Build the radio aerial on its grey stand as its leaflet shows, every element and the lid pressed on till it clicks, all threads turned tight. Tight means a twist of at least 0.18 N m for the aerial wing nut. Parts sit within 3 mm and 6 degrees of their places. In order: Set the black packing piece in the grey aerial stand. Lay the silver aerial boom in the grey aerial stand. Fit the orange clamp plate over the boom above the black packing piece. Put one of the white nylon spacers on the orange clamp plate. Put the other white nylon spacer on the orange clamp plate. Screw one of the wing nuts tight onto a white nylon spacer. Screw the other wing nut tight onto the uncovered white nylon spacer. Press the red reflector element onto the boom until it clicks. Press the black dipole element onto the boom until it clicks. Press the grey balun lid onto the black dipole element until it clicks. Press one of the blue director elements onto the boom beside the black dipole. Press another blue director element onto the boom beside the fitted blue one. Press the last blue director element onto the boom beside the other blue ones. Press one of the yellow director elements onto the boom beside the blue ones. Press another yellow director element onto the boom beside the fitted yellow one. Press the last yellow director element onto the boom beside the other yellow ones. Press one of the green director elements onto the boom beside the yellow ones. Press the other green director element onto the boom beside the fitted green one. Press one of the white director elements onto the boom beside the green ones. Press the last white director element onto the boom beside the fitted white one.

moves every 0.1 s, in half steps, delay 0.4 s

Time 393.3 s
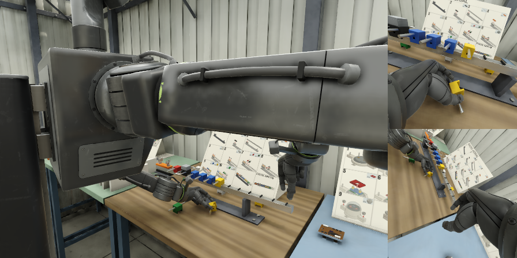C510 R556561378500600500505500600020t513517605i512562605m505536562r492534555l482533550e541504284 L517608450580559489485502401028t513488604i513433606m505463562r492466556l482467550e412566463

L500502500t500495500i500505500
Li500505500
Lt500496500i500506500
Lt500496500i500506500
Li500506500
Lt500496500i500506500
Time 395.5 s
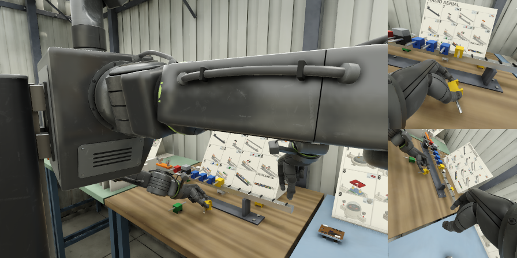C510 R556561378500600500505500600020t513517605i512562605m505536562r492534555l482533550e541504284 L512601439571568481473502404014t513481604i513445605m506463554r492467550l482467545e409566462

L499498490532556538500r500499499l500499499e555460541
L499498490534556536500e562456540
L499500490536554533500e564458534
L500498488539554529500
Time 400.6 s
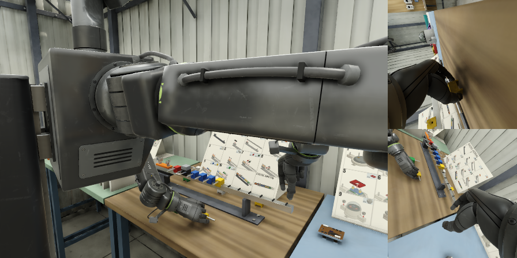C510 R556561378500600500505500600020t513517605i512562605m505536562r492534555l482533550e541504284 L507611429553560561424500565025t512487605i512437605m506462554r492465548l482466544e436549478

Lr500501504
Ll500500501
hold
hold
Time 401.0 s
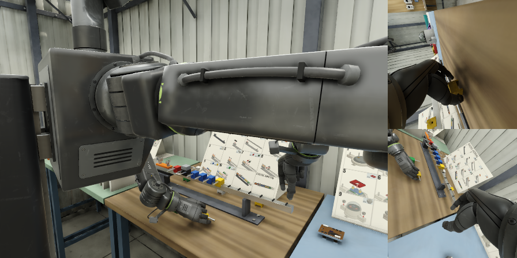C510 R556561378500600500505500600020t513517605i512562605m505536562r492534555l482533550e541504284 L507611429553560561424500565028t512489604i512433605m506464561r492466553l482467549e436549478

L496496500m500500501
L489484491
L480470479498504502500e501488508
L473456472491516509500e497466522
L471448472486530514500e493442539
L471442472479544524500e492416551
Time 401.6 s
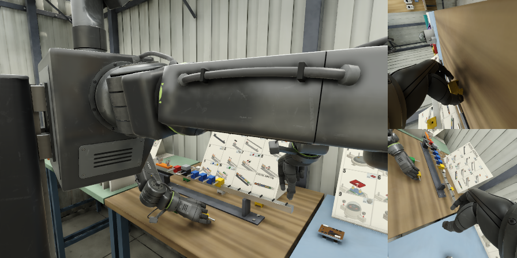C510 R556561378500600500505500600020t513517605i512562605m505536562r492534555l482533550e541504284 L507610429553560561424500565028t512489604i512433605m506463562r492467555l482467550e436549478

L471438472476554527500e499394554
L471434472478558533500
L471434470479560536500
L474432468483562538500
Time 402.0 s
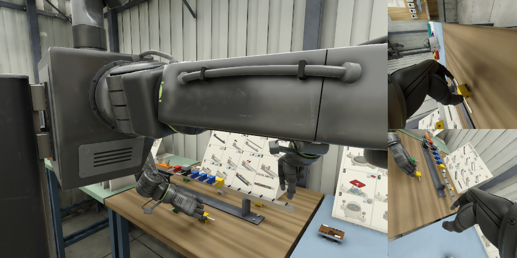C510 R556561378500600500505500600020t513517605i512562605m505536562r492534555l482533550e541504284 L503602424556567548435500576028t512489604i512433605m506463563r492467555l482467550e435541483

L474432468485562540500
L476432469489560541500
L477434471493558541500
L479440473497554540500
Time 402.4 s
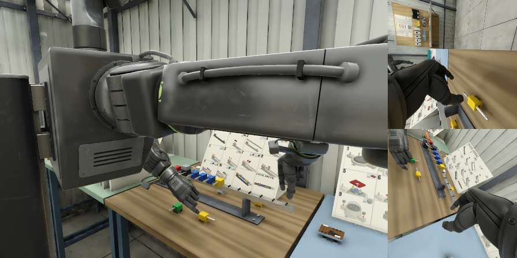C510 R556561379500600500505500600020t513517605i512562605m505536562r492534555l482533550e541504284 L498592418553583520465500594028t512489604i512433605m506463563r492467555l482467550e440519490

L483446476501548536500e595342389
L483450476504546535500e572378392
L479450475508548535500e556404394
L477448475510550535500e545422401
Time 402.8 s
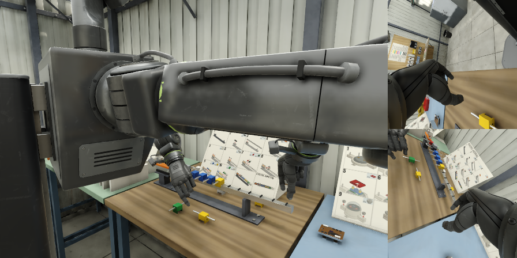C510 R556561379500600500505500600020t513517605i512562605m505536562r492534555l482533550e541504284 L493581412535594499500501600028t512489604i512433605m506463563r492467555l482467550e458486481

L479452477510546532500e535444416
L483460478509540525500e526464435
L486472482508528519500e517482458
L491480489506520513500e511492475
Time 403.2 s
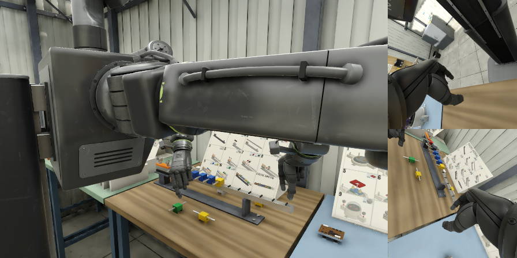C510 R556561378500600500505500600020t513517605i512562605m505536562r492534555l482533550e541504284 L490573407515599496528500596028t512489604i512433605m506463563r492467555l482467550e468467463

Le505498489
hold
L496498500
hold
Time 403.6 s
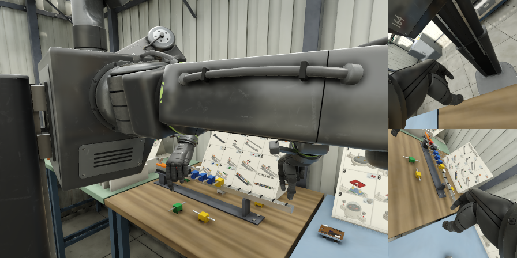C510 R556561378500600500505500600020t513517605i512562605m505536562r492534555l482533550e541504284 L487567404501600500546500589028t512489604i512433605m506463563r492467555l482467550e472462454

hold
B502501499
B509507492
B520515482
B533524471
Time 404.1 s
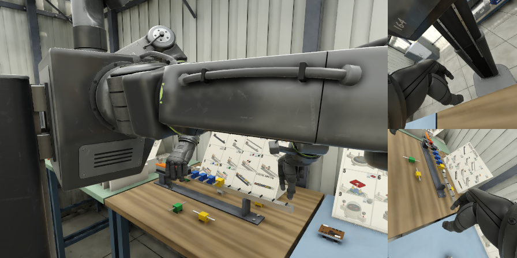C510 R556561378500600500505500600020t513517605i512562605m505536562r492534555l482533550e541504284 L487566404500600500548500588028t512489604i512433605m506463563r492467555l482467550e472462453

B542530463
B547534458
B548534457
B545532460
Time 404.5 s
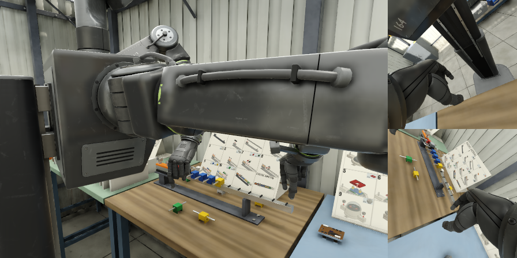C510 R559561380500600500509500600020t513517605i512562605m505536562r492534555l482533550e540504289 L491566409500600501552499585028t512489604i512433605m506463563r492467555l482467550e478462461

B537527467
B526519477
B513509488
hold
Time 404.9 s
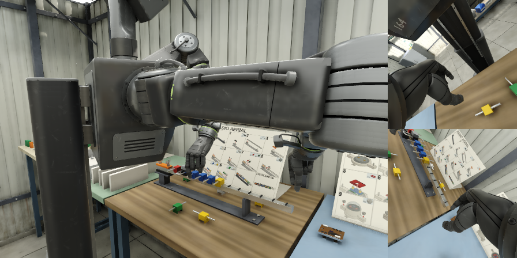C510 R568562390500600499521501598020t513517605i512562605m505536562r492534555l482533550e537504299 L505566427500600500562500578028t512489604i512433605m506463563r492467555l482467550e497462477

hold
hold
hold
hold
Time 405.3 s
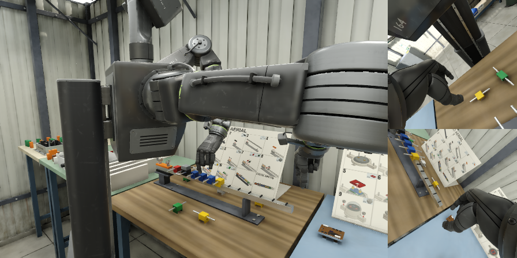C510 R572561393500600499526501597020t513517605i512562605m505536562r492534555l482533550e536504303 L510566432500600500565500576028t512489604i512433605m506463563r492467555l482467550e505462483

hold
hold
hold
hold
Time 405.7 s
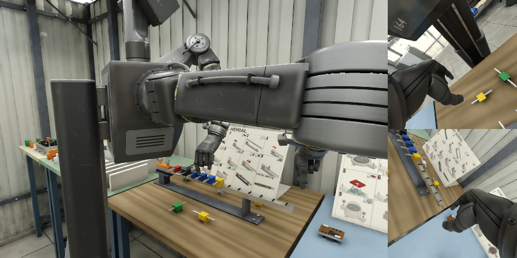C510 R571561392500600500526500597020t513517605i512562605m505536562r492534555l482533550e537504303 L509566431500600500565500576028t512489604i512433605m506463563r492467555l482467550e505462483

hold
hold
hold
hold
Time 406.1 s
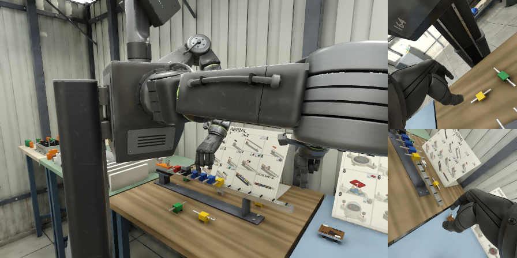C510 R571561392500600500526500597020t513517605i512562605m505536562r492534555l482533550e536504303 L509566431500600500565500576028t512489604i512433605m506463563r492467555l482467550e505462483

L496502501
L496518501e511520507
L496540501e522544515
L498568504e533574522
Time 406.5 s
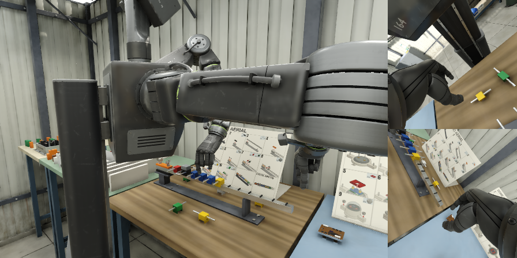C510 R572561392500600500526500597020t513517605i512562605m505536562r492534555l482533550e536504303 L509566431500600500565500576028t512489604i512433605m506463563r492467555l482467550e505462483

L498592504e539598527
L495612505e539616529
L496620503e533628528
L494614503e523622523
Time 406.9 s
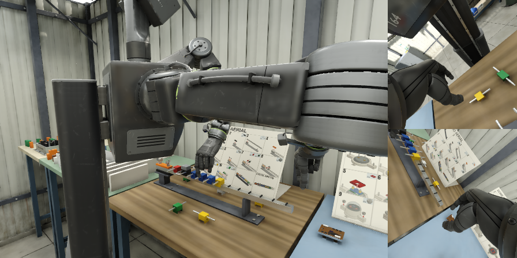C510 R571561392500600500526500597020t513517605i512562605m505536562r492534555l482533550e536504303 L509572431500600500565500576028t512489604i512433605m506463563r492467555l482467550e508468485

L494598503500502498500e514610516
L496574501e506582513
L496552501e500562512
L498528502
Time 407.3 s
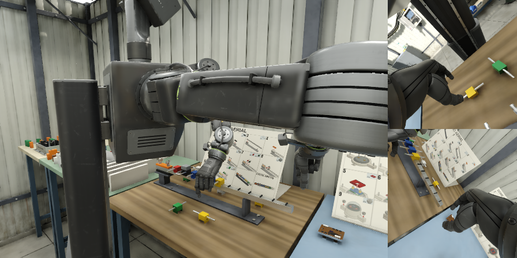C510 R572561392500600500526500597020t513517605i512562605m505536562r492534555l482533550e536504303 L509592432499600500565500576028t512489604i512433605m506463563r492467555l482467550e514489490

hold
hold
hold
hold
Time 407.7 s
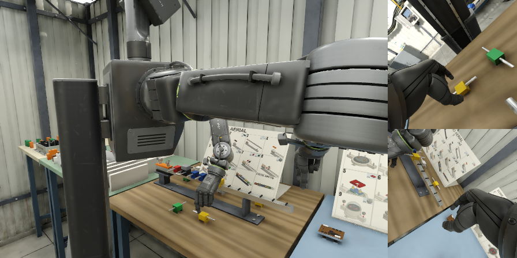C510 R571561392500600500526500597020t513517605i512562605m505536562r492534555l482533550e536504303 L509603432500600500566500575028t512489604i512433605m506463563r492467555l482467550e514502492

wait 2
L496510500500498500500t500495500i500505500
L494520497e500524504
L494526497t500495500i500505500e498534504
L496522500500498500500t500496500i500506500e495532509
L498514500t500496500i500506500e498520504
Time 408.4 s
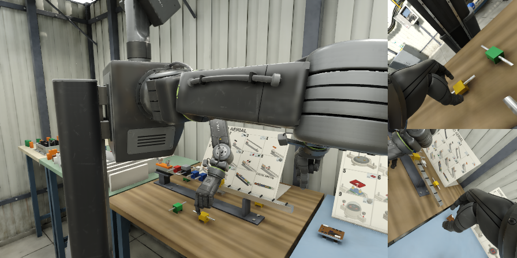C510 R571561392500600500526500597020t513517605i512562605m505536562r492534555l482533550e536504303 L509603432500600500566500575028t512489604i512433605m506463563r492467555l482467550e514502492

Lt500496500i500506500
Lt500496500i500506500
Lt500495500i500506500
Lt500495500i501506500
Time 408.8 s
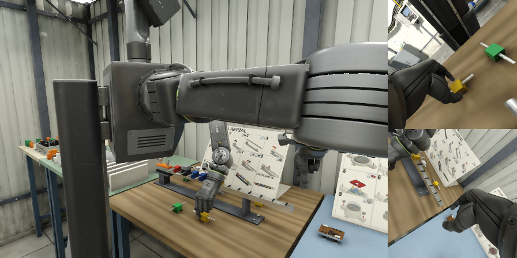C510 R571561392500600500526500597020t513517605i512562605m505536562r492534555l482533550e536504303 L508607432500600500565500576019t512483605i512440606m506463563r492467555l482467550e514507493

Lt501496499i501505499
Lt501489497i502511496m500500498r500499498l500500499
Lt502483495i503517493m500500497r500500497l500500498
Lt502481494i503517493
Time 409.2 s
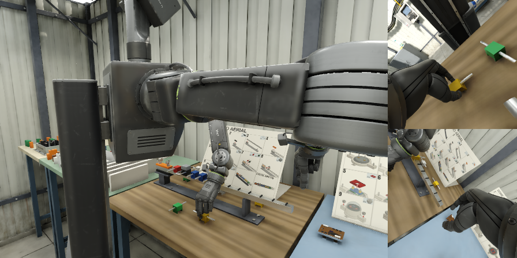C510 R571561392500600500526500597020t513517605i512562605m505536562r492534555l482533550e536504303 L508608431500600500565500576012t512479605i512446606m506463563r492467555l482467550e514507493

Lt502480494i503518493m500500497r500500498l501500498
Lm500500497r500500498l501500498e487522523
L496498500r500500498e472548543
Lt502481494m500500497r500500498l500500498e459570557
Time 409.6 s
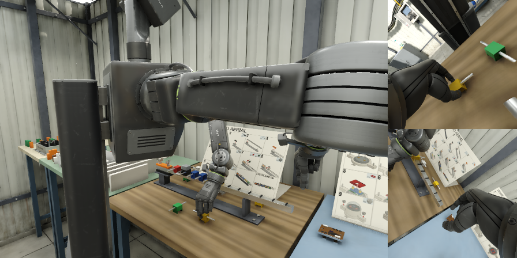C510 R571561392500600500526500597020t513517605i512562605m505536562r492534555l482533550e536504303 L508608432500600500565500576011t513479605i513447605m506463561r492466553l482467548e514507493

Le448582560
Lm500500497r500500498l500500498e441590555
Le434600546
Le427606535
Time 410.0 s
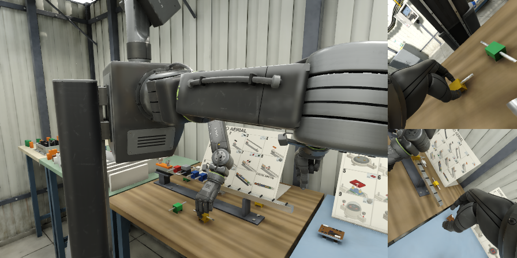C510 R571561392500600500526500597020t513517605i512562605m505536562r492534555l482533550e536504303 L508608431500600500565500576010t513478604i514447605m506463557r492467551l483467546e510513498

Lm500499498r499499499l500499499e425608523
Le422606508
L500492504e433586502
L503474506500496500500e461540505
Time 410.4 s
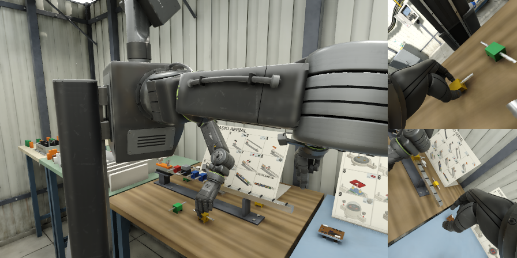C510 R571561392500600500526500597020t513517605i512562605m505536562r492534555l482533550e536504303 L508608431500600500565500576010t513478604i514447605m506463554r492467549l482467544e500530507

L513454512500488498500r500499499l500499499e492486517
L530438520500474498500e502456531
L548426532500458500500e495448540
L563416542500444500500e484448544
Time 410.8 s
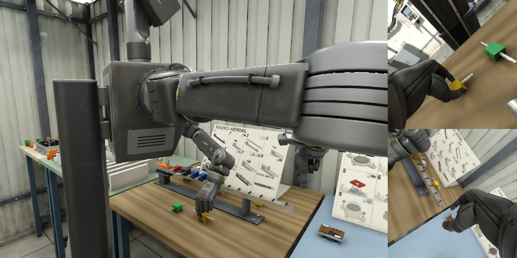C510 R571561392500600500526500597020t513517605i512562605m505536562r492534555l482533550e536504303 L508607432500600500565500576011t513478604i514447605m506462553r491466548l482466544e488545508

L571410547500436500500e478448546
L570414549500432500500e473460541
L563426544498430500500e467470536
L552442539498430500500e466476532
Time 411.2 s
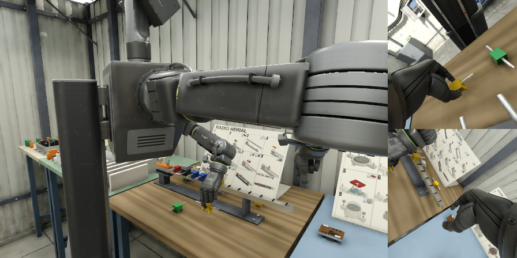C510 R572561392500600500526500597020t513517605i512562605m505536562r492534555l482533550e536504303 L515596435500600500551500586011t513478604i514447605m506462553r492465547l482465543e487537514

L538460533500430500500e464482528
L523478527500430500500e463488526
L513490522500430500500t503481494r500499500
L508498519500430500500
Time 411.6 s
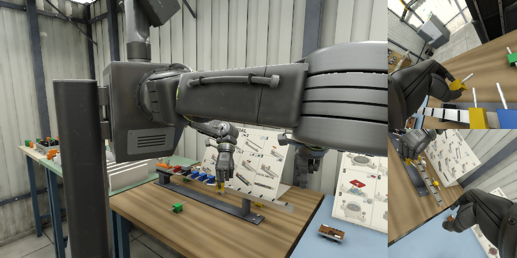C510 R571561392500600500526500597020t513517605i512562605m505536562r492534555l482533550e536504303 L527582443500600500512500599011t513478604i514447605m506462553r492465547l482465543e482530521

L507498511500436498500e457540503
L505498507500446498500e443614469
L505498507500452498500e431670427
L502502514500454500500e428682396
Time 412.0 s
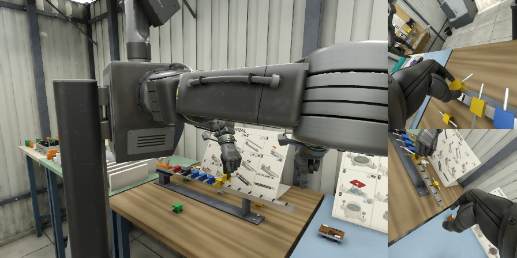C510 R571561392500600500526500597020t513517605i512562605m505536562r492534555l482533550e536504303 L531578448499600500470500596011t513478604i514447605m506462553r492465547l482465543e476529525

L501508520500454500500e434654387
L500516520500460500500e448610403
L500524512500472500500e464568431
L499524506502484500500e479536459
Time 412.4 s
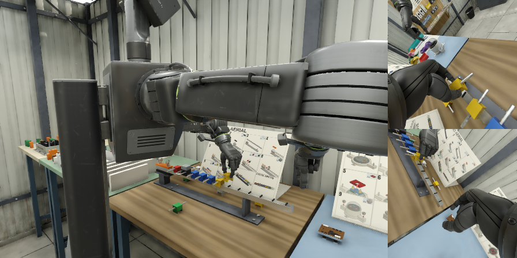C510 R571561392500600500526500597020t513517605i512562605m505536562r492534555l482533550e536504303 L533578449500600500442500581011t514478604i514447605m506462553r492464547l482465543e466551516

hold
L496506500
hold
hold
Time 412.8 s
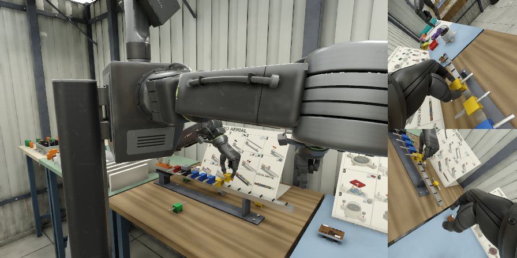C510 R571561392500600500526500597020t513517605i512562605m505536562r492534555l482533550e536504303 L534581452500600499425501566011t514478604i514447605m506462553r492464547l482465543e458566503

hold
hold
hold
hold
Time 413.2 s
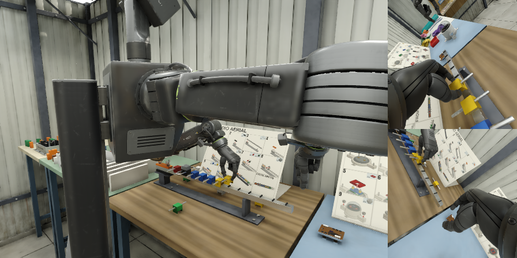C510 R571561392500600500526500597020t513517605i512562605m505536562r492534555l482533550e536504303 L534582452500600500424500565011t514478604i514447605m506462553r492464547l482465543e458567502

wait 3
L498508498502500498500
L500514496506498499500
L499518494506498499500
L499516496
L496514498
L498512500
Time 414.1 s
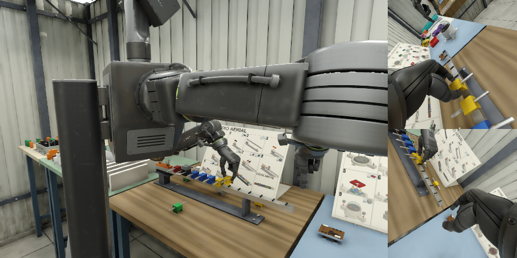C510 R571561392500600500526500597020t513517605i512562605m505536562r492534555l482533550e536504303 L534583452500600501424499565011t514478604i514447605m506462553r492464547l482465543e457567502

hold
L498504502
hold
hold
